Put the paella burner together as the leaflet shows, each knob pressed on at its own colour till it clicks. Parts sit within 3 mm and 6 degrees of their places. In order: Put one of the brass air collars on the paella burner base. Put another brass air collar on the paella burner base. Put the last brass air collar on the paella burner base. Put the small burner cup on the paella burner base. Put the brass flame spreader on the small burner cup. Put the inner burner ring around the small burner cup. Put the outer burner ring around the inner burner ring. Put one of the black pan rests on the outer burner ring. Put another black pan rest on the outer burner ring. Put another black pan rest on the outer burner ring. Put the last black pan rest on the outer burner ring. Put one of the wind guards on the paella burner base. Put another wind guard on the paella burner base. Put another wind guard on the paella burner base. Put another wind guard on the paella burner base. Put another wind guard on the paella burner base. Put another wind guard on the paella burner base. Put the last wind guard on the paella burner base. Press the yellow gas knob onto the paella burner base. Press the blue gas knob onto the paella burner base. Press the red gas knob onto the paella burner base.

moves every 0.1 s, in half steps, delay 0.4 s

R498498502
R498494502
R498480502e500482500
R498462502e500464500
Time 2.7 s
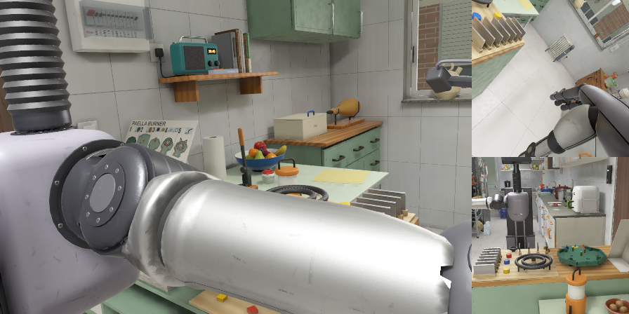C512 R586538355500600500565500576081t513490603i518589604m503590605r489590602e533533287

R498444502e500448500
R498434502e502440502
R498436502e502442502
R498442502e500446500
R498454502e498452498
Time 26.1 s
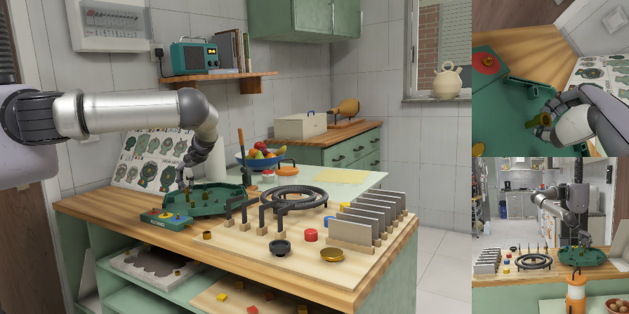C512 R456584527499600500423499564015t513525605i520553605m505552605r491537547e475515445

R494502501t500505498m501499499r500499501
R496506502t500504499i500496499
R496508502500500498500t501506498i499496499m500498499r500499502
R498510500t502512497i498494499m500496499r500500501
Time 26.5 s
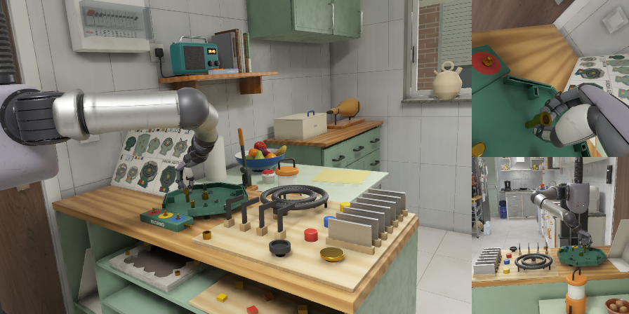C512 R456584527500600500423499564015t513525605i520553606m505552605r491537547e475515445

R498512500t502517495i498491497m499493498
R498512500t502517494i498490496m500493497r500501499
R496512500t502515495i499489496
R496510500t502513496i499491497m500494498
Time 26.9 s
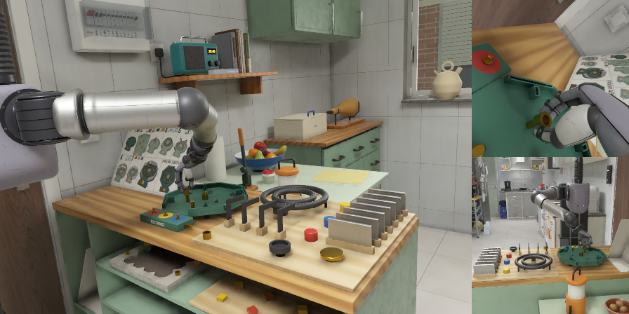C512 R456585527501600500423501564015t512525604i520553605m505552605r491535548e475515445

R496510500m500495499r500500499
R498512500t502512497i498492498
R498512500m500496498
R496512500t501510497i499493498
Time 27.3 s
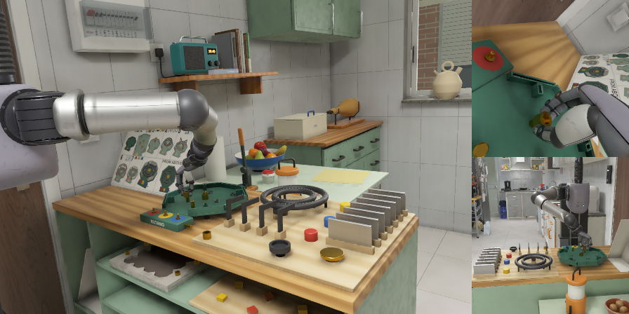C512 R456587527501600501423501564014t513526604i520553605m505551605r491536548e475516445

R496510500t501508498i499494499m500497499
R496512500t501506499i499495499m500499500
Rt501505499i499496499r500499501
R498506500t501504499r500499502
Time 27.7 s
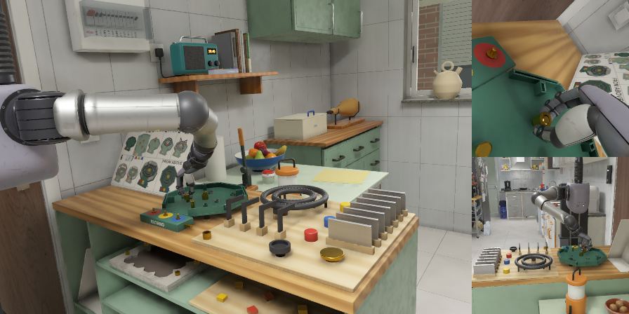C512 R456589527501600500423501564014t513525604i520553605m505551605r491536547e474517446

Rt501504499i500497499m500499500r500499503
R498500500t501503499i500498499r500499503
Rm500500499r500499503
Rt501502499
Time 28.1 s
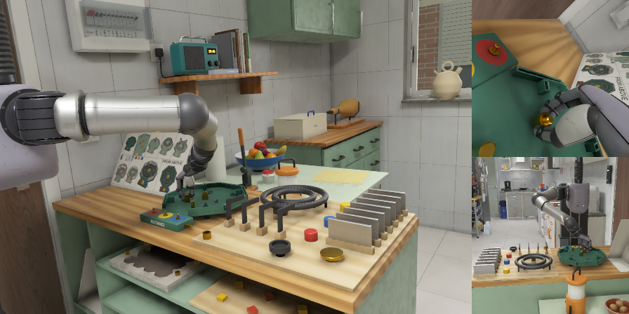C512 R456591527501600500423501564015t512524605i520552606m505552605r491536547e474518446

Rt501503500m500499500
Rt500501500i500499500m500499501r500500499
R498496500t500499500i500501500m500500501
Rt500498500i500502500m500502500
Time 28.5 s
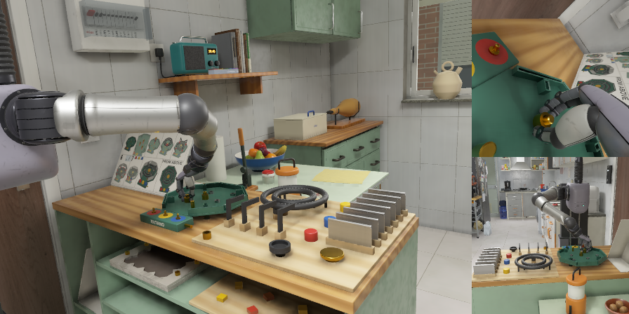C512 R456592527501600501423501564016t512524604i520553605m505552606r491534551e474518446

R498494500t500496500i500504500m500504500
R498490500t500495500i500505500m500505500
R498484500t500494500i500508500m500509500r500500502
R498470496t500496500i500506500m500507499r500500503
R501454486500496500500m500504499r500500504
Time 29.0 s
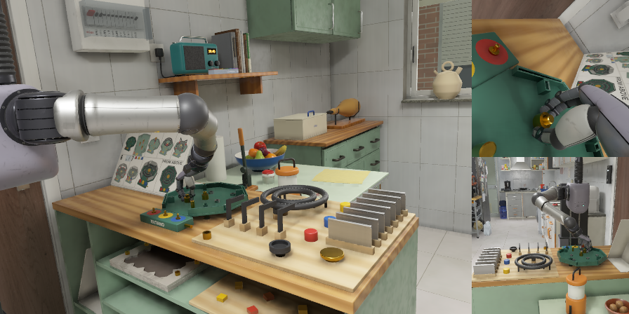C512 R456591527501600500423501564019t512522605i520554605m506554606r491534551e474518446

R510444455500488500500
R522444418500480500500e513478421
R533454383500474500500r500500501e514490397
R539470361500468502500
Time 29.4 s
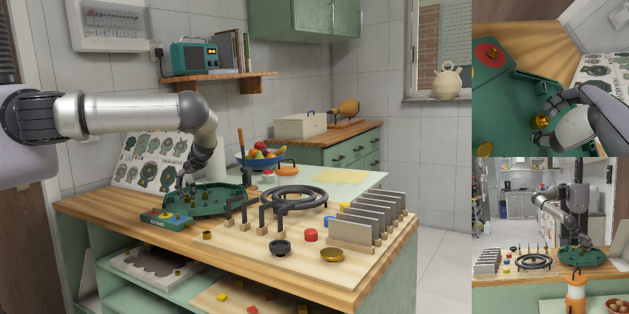C512 R456588527501600500423501564033t512517605i520562605m506562605r491534553e474517446

R542484351498466502500
R540498347498464502500
R540508347498464502500
R542514349498464502500
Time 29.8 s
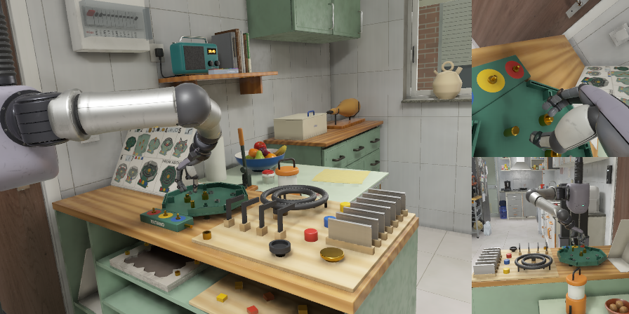C512 R461580513502600501416501555034t512516605i520562605m506562605r491534555e477513435

R542524353498466500500
R539532363498468500500
R528540390498474500500
R519542423498482502500
